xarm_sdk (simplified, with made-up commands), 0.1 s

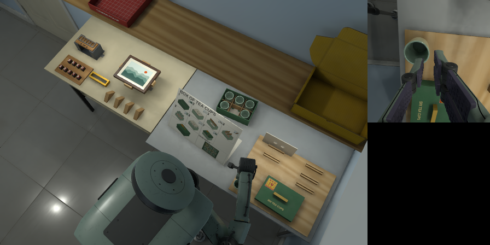R 458 -179 134, 0 0 -100, 98 21 0, 16. Base. Camera 58 -269 1763, 25 30 -92, 65 -76 -7
arm.set_servo_cartesian([457.6, -179.3, 134.2, 179.8, 0.2, 102.4])
arm.set_gripper_position(113)
base.move(0.0, 0.0, 0.0)

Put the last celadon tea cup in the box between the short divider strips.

arm.set_servo_cartesian([457.0, -179.1, 106.7, 179.8, 0.2, 102.4])
base.move(0.0, 0.2, 0.0)
